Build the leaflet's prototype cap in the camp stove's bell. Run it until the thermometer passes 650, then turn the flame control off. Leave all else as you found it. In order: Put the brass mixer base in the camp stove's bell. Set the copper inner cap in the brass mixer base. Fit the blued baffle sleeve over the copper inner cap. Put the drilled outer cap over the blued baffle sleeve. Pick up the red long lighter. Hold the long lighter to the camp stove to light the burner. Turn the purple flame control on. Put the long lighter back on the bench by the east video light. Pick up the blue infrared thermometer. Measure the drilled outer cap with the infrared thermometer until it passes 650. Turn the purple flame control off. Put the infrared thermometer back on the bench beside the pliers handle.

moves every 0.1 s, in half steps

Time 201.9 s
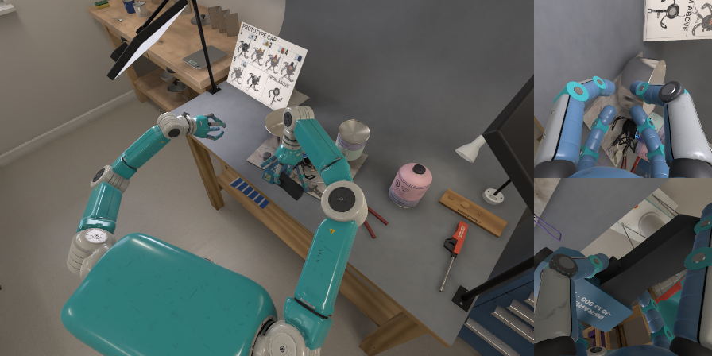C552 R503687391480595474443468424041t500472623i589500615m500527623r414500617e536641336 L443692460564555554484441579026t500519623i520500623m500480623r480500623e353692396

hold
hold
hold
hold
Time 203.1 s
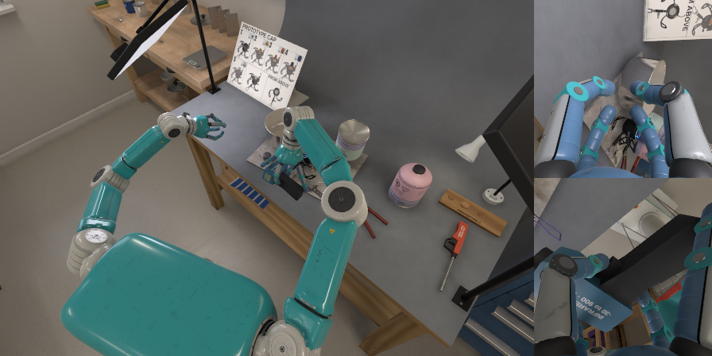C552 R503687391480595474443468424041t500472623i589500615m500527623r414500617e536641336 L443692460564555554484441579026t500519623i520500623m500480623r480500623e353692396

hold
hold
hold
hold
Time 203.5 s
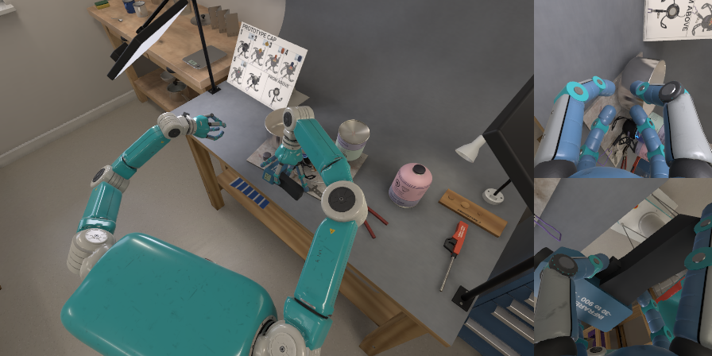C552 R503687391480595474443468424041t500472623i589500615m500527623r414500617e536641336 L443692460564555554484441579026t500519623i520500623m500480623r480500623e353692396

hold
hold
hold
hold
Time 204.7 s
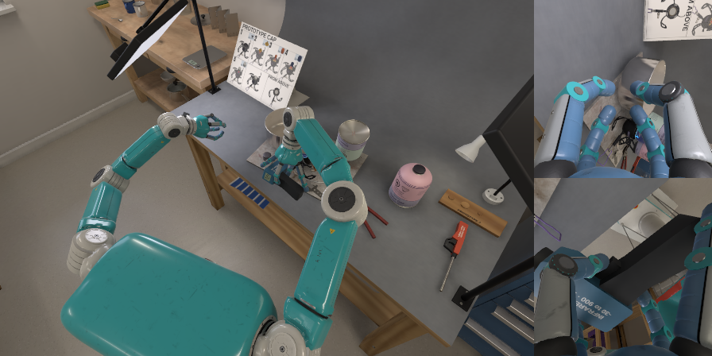C552 R503687391480595474443468424041t500472623i589500615m500527623r414500617e536641336 L443692460564554554484441579026t500519623i520500623m500480623r480500623e353692396

hold
hold
hold
hold
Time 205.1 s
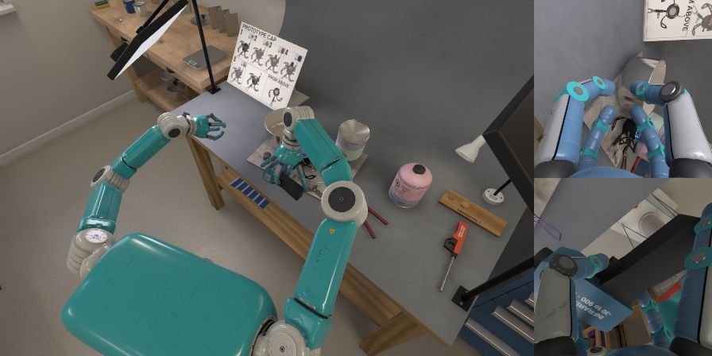C552 R503687391480595474443468424041t500472623i589500615m500527623r414500617e536641336 L443692460564554554484441579026t500519623i520500623m500480623r480500623e353692396

hold
hold
hold
hold
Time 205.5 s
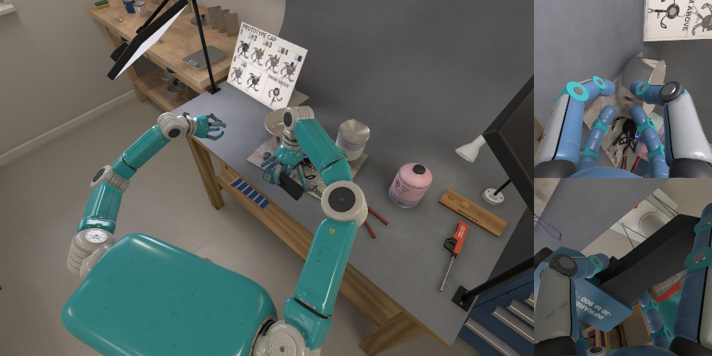C552 R503687391480595474443468424041t500472623i589500615m500527623r414500617e536641336 L443692460564555554484441579026t500519623i520500623m500480623r480500623e353692396

hold
hold
hold
hold
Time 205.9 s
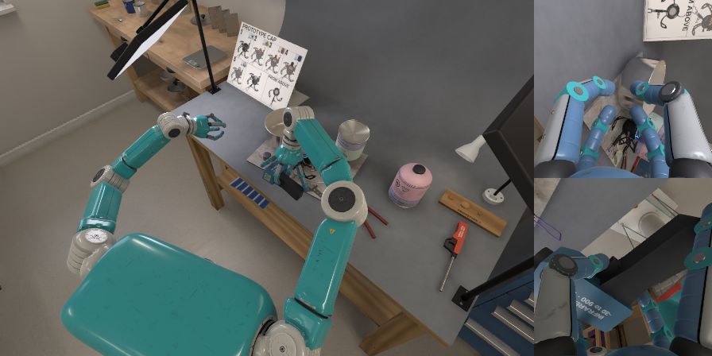C552 R503687391480595474443468424041t500472623i589500615m500527623r414500617e536641336 L443692460564555554484441579026t500519623i520500623m500480623r480500623e353692396

hold
hold
hold
hold
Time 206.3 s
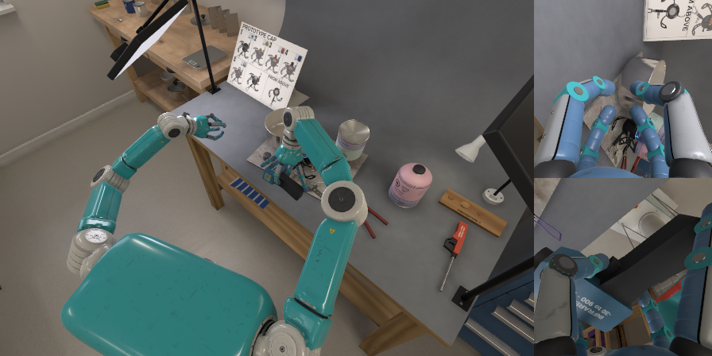C552 R503687391480595474443468424041t500472623i589500615m500527623r414500617e536641336 L443692460564555554484441579026t500519623i520500623m500480623r480500623e353692396

hold
hold
hold
hold
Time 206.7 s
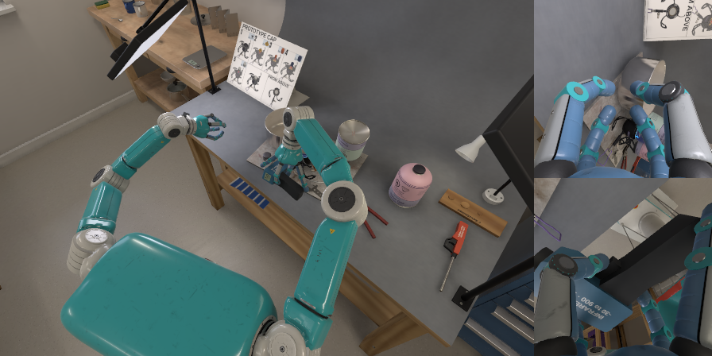C552 R503687391480595474443468424041t500472623i589500615m500527623r414500617e536641336 L443692460564555554484441579026t500519623i520500623m500480623r480500623e353692396

hold
hold
hold
hold
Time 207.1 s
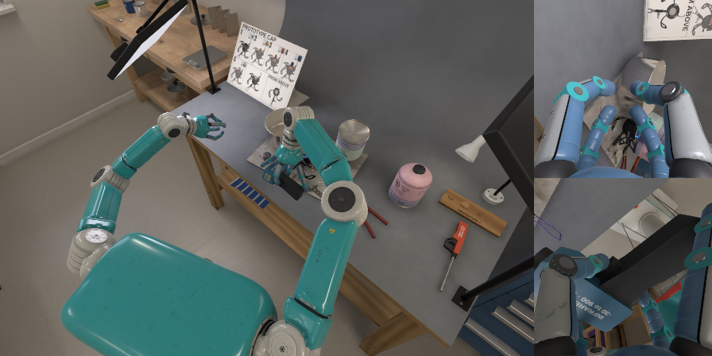C552 R503687391480595474443468424041t500472623i589500615m500527623r414500617e536641336 L443692460564555554484441579026t500519623i520500623m500480623r480500623e353692396

hold
hold
hold
hold
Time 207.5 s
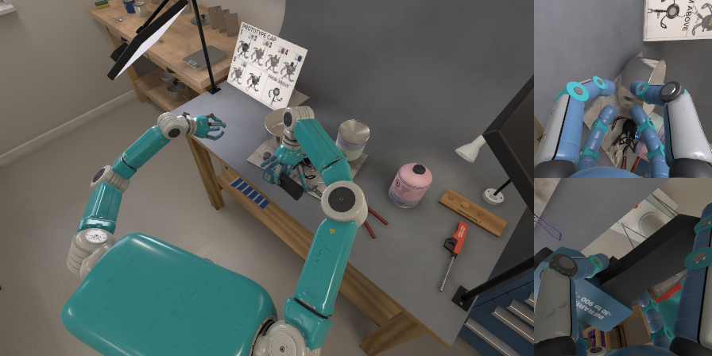C552 R503687391480595474443468424041t500472623i589500615m500527623r414500617e536641336 L443692460564555554484441579026t500519623i520500623m500480623r480500623e353692396

hold
hold
hold
hold
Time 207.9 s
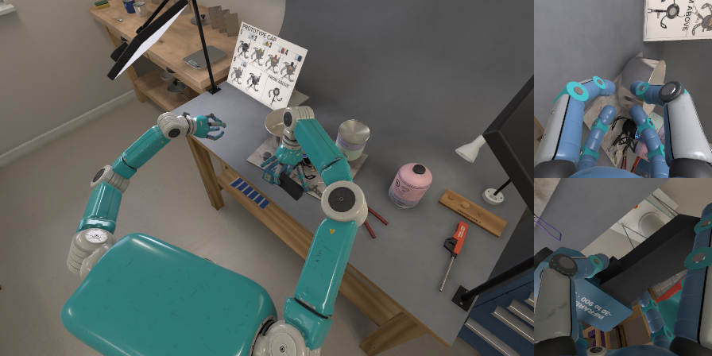C552 R503687391480595474443468424041t500472623i589500615m500527623r414500617e536641336 L443692460564555554484441579026t500519623i520500623m500480623r480500623e353692396

hold
hold
hold
hold
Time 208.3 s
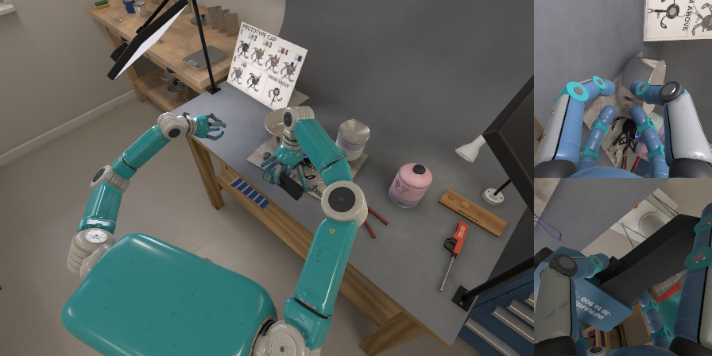C552 R503687391480595474443468424041t500472623i589500615m500527623r414500617e536641336 L443692460564555554484441579026t500519623i520500623m500480623r480500623e353692396

hold
hold
hold
hold
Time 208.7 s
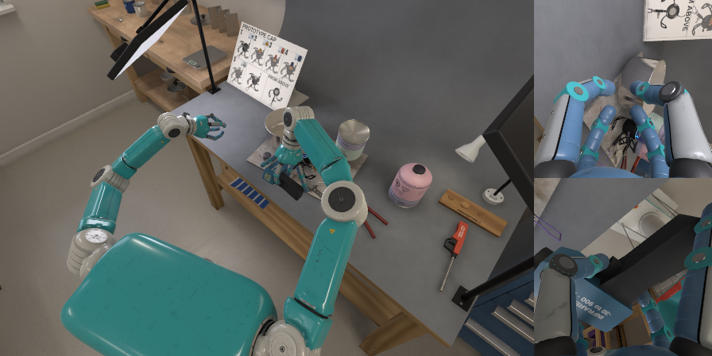C552 R503687391480595474443468424041t500472623i589500615m500527623r414500617e536641336 L443692460564555554484441579026t500519623i520500623m500480623r480500623e353692396

hold
hold
hold
hold
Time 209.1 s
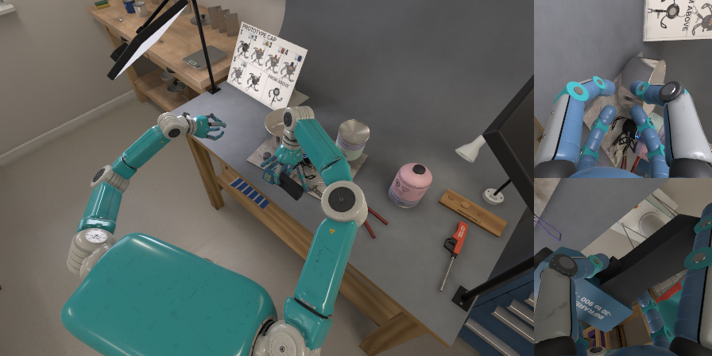C552 R503687391480595474443468424041t500472623i589500615m500527623r414500617e536641336 L443692460564555554484441579026t500519623i520500623m500480623r480500623e353692396

hold
hold
hold
hold
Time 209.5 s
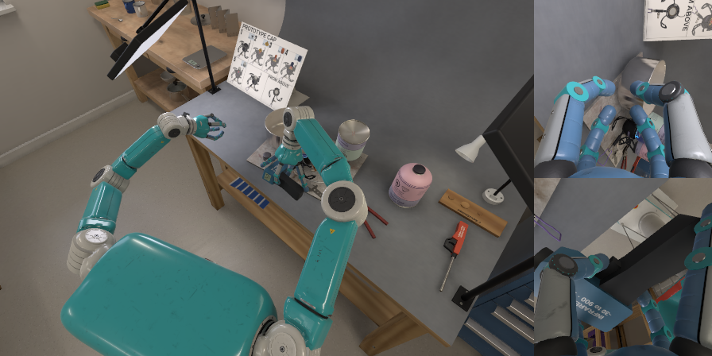C552 R503687391480595474443468424041t500472623i589500615m500527623r414500617e536641336 L443692460564555554484441579026t500519623i520500623m500480623r480500623e353692396

hold
hold
hold
hold
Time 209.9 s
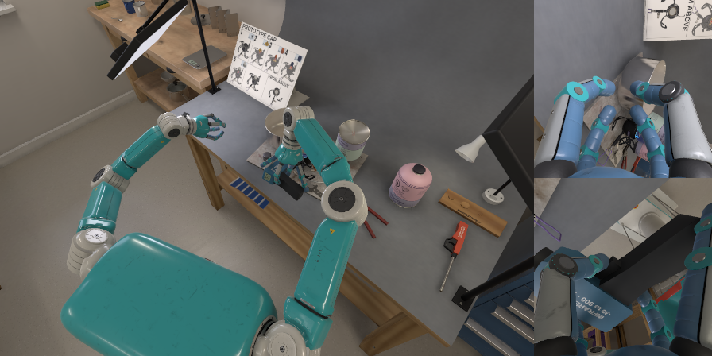C552 R503687391480595474443468424041t500472623i589500615m500527623r414500617e536641336 L443692460564555554484441579026t500519623i520500623m500480623r480500623e353692396

hold
hold
hold
hold
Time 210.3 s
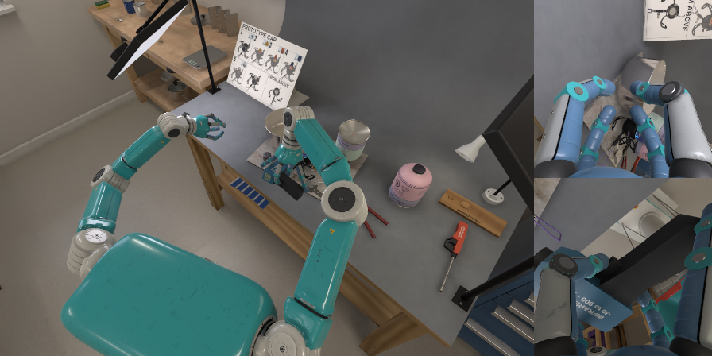C552 R503687391480595474443468424041t500472623i589500615m500527623r414500617e536641336 L443692460564555554484441579026t500519623i520500623m500480623r480500623e353692396

hold
hold
hold
hold
